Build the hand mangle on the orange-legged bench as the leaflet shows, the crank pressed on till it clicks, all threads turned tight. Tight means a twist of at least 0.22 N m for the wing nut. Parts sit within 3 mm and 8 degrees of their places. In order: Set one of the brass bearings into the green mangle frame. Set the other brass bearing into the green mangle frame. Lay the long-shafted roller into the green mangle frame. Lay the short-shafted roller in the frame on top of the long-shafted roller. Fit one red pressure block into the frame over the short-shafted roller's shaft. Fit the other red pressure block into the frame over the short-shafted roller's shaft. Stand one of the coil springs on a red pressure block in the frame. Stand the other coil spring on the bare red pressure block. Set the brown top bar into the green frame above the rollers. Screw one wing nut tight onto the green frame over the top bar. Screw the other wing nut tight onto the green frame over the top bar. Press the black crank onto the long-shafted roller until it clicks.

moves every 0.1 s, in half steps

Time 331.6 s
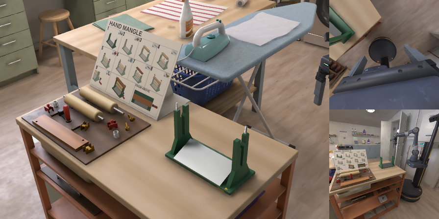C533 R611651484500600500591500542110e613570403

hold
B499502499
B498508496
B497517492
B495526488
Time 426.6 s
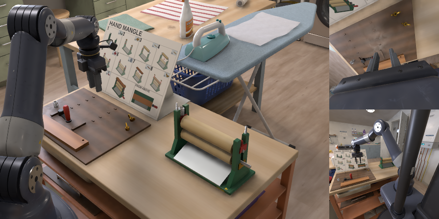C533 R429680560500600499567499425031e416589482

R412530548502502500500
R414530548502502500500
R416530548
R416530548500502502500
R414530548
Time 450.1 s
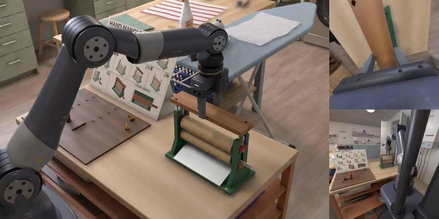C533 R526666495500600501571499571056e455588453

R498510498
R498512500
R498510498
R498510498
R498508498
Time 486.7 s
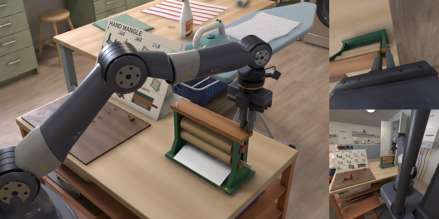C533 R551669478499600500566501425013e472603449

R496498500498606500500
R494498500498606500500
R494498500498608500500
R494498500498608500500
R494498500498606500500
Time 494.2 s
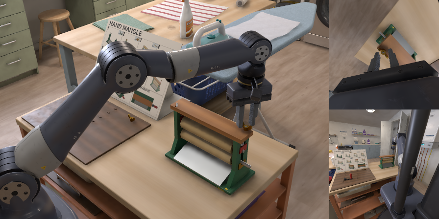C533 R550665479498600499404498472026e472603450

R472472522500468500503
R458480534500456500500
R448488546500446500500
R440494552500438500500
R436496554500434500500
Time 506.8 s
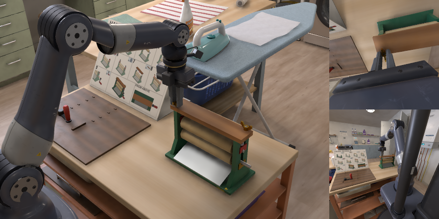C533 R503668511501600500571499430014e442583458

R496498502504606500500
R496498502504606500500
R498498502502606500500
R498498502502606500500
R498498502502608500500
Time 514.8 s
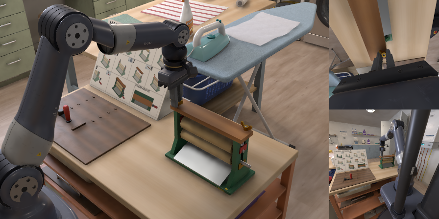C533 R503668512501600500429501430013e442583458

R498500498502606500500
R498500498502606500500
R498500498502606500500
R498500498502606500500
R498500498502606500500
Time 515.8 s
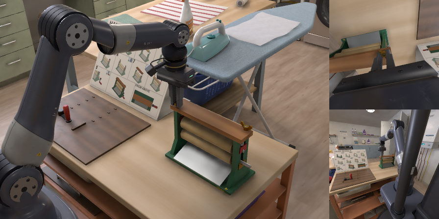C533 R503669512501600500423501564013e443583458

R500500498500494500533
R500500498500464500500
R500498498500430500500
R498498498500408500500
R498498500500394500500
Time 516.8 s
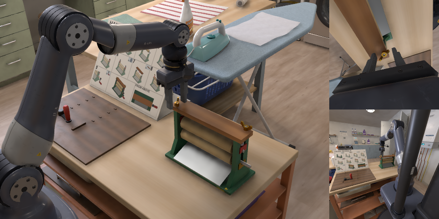C533 R503669512501600500430501428046e443583458

R500498498498390500500
R500500498498388500500
R500500498500388502500
R498498498500388502500
R498498498498390500500
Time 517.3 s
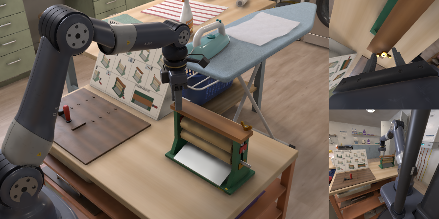C533 R503669512500600500526500404046e443583458

R498498498498390500500
R500500498500388500500
R500500498500388500500
R500498498498390500500
R498498498498388500500
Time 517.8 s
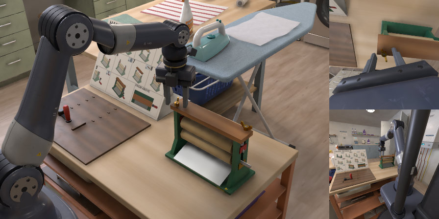C533 R503669512501600500597499474046e443583458

R498500498500390500500
R500498498500390500500
R500498498498390500500
R500498498498388500500
R498500498500388500500
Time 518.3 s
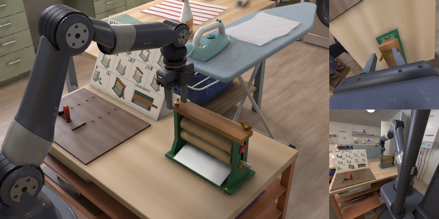C533 R503669512501600499571500570046e443583458

R500498498500390500500
R500498498500390500500
R500498498498390500500
R498500498498392500500
R498500498500410500500
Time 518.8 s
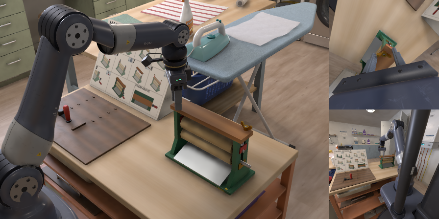C533 R503669512501600500477501597046e443583458

R500498498500432500460
R500498498500460500460
R498498498500484500460
R498498498500496500463
R500498498
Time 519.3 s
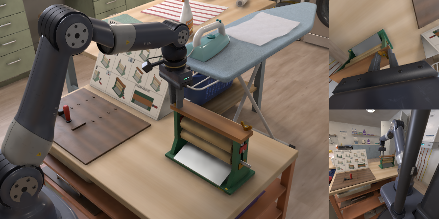C533 R503668511501600500445501584020e442583458

hold
hold
hold
hold
R498500498500546500500
R498500498502590500500
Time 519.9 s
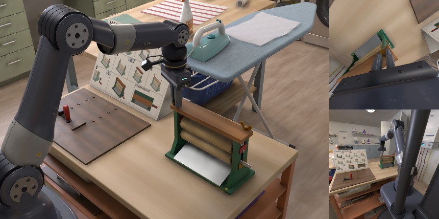C533 R503668512501600500466501594013e442583458

R498500498502606500500
R500500498502606500500
R500500498500606500500
R500500498502606500500
R498500498502608500500
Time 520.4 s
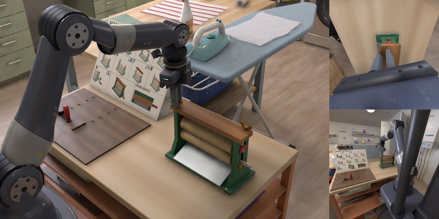C533 R503669512501600500560500580013e443583458

R498500498502608500500
R498500498502606500500
R498500498502606500500
R498500498502606500500
R498500498500606500500
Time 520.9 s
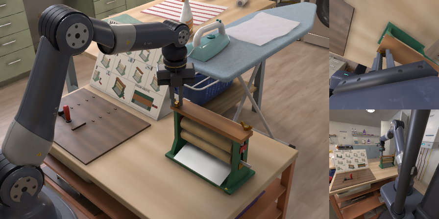C533 R503669512501600500600499494013e443583458

R498500498500608500500
R498500498502606500500
R498500498502606500500
R498500498502606500500
R498500498502606500500
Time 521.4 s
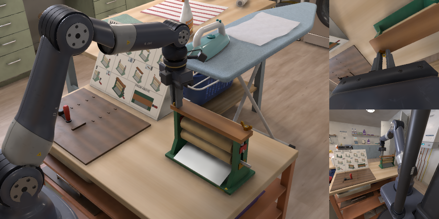C533 R503669512501600500549500413013e443583458

R498500498502606500500
R498500498502606500500
R498500498502606500500
R498500498502606500500
R498500498502608500500
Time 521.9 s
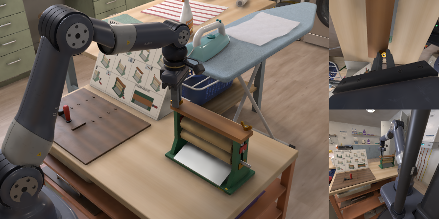C533 R503669512501600500453500412013e443583458

R498500498502608500500
R498500498502606500500
R498500498502606500500
R498500498502608500500
R498500498502606500500
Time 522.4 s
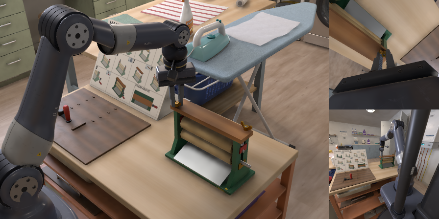C533 R503669512501600500400501491013e443583458

R498500498502606500500
R498500498500606500500
R498500498500598500500
R498500498500562498500
R498500498500524498500
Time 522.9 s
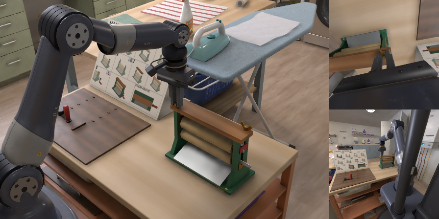C533 R503669512501600500423501564013e443583458

hold
hold
R498500498500462500533
R498500498500426500500
R500498498500404500500
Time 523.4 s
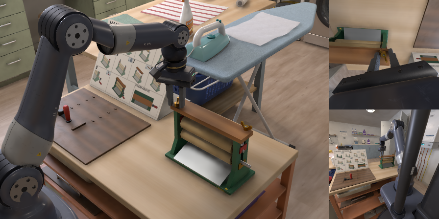C533 R502669512501600500406501533032e442583458

R500496498500394500500
R500498498498390500500
R500498498498388500500
R500498498498388500500
R500498498500390502500
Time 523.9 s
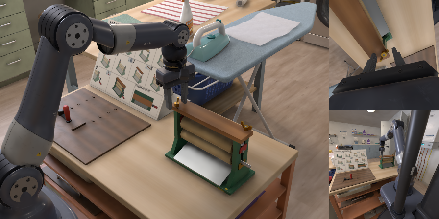C533 R503669512501600499423500436046e443583458

R500500498500388502500
R500500498498388500500
R498498498498390500500
R498498498498390500500
R500498498500390500500
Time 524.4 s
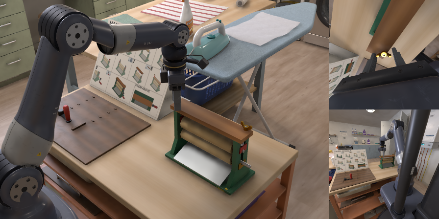C533 R503669512501600499516499401046e443583458

R500500498500390502500
R500500498498390502500
R498498498498388500500
R498498498500388500500
R500498498500390500500
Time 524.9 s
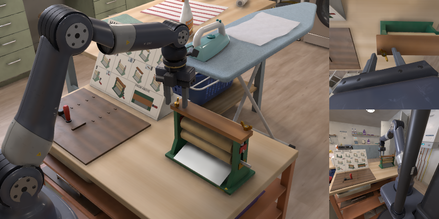C533 R503669511501600500593499464046e443583458

R500500498498388500500
R500498498498388500500
R498498498498390500500
R500498498500390500500
R500500500500388500500
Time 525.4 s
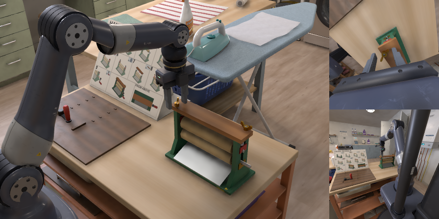C533 R503669512501600500578499562046e442583458

R500498498498388500500
R498498498498388500500
R498498498498388500500
R500500498500390500500
R500500498500392502500
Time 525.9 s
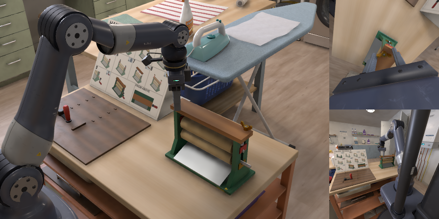C533 R503669512501600500486500599046e442583458

R500498498498408500500
R498498498500430500460
R498498498500460500460
R500498498500484500460
R500498500500496500463
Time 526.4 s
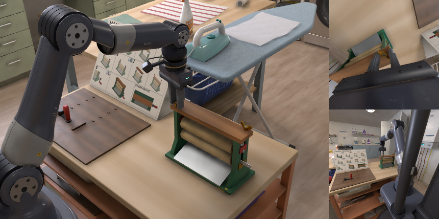C533 R503669512501600500445501583024e443583458

R498500498
hold
hold
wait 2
R498500498500544500500
R498500498502590500500
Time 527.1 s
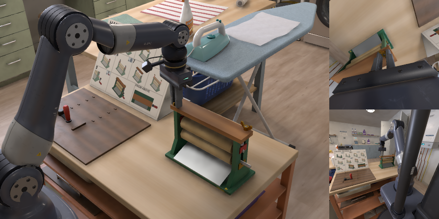C533 R503669512501600500456501590013e442583458

R498500498502606500500
R498500498502606500500
R498500498502606500500
R498500498502606500500
R498500498502606500500
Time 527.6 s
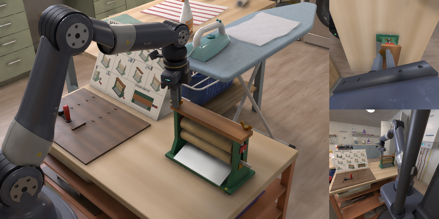C533 R503669512501600500551500586013e443583458

R498500498502608500500
R498500498502606500500
R498500498502606500500
R498500498502606498500
R498500498502606498500
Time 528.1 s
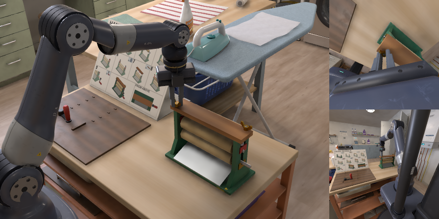C533 R503669512501600499600499503013e443583458

R498500498502606500500
R498500498502608500500
R498500498502606500500
R498500498502606500500
R498500498502604498500
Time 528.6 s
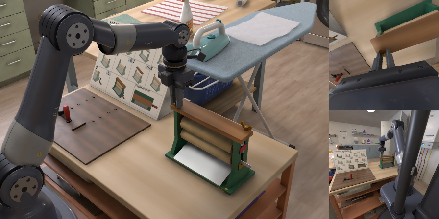C533 R503669512501600499558499418013e443583458

R498500498502608498500
R498500498502608500500
R498500498502606500500
R498500498502608500500
R498500498502606500500
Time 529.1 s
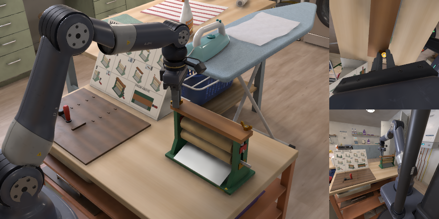C533 R503669512501600499462500407013e443584458

R498500498502606498500
R498500498502608498500
R498500498502608498500
R498498498502606500500
R498498498502606500500
